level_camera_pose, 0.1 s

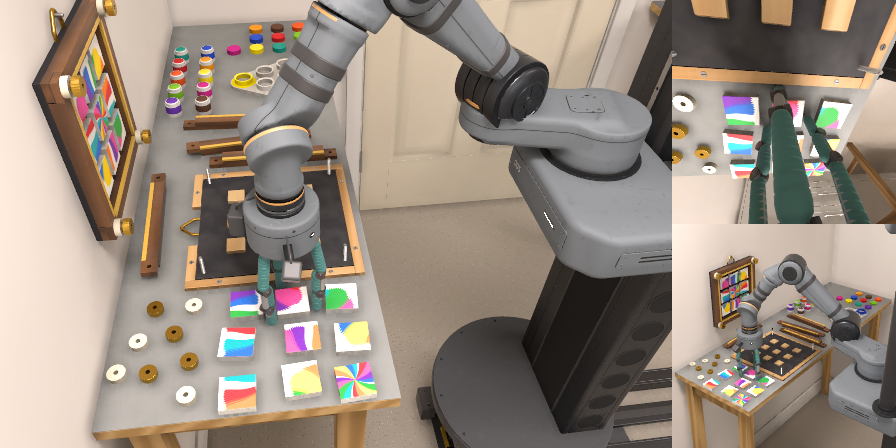R -71 682 547, 0 100 -1, 59 1 81, 68. Camera 700, 0 69 72, 100 0 0
R482670387500600499559501581068

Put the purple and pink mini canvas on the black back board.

R482671387
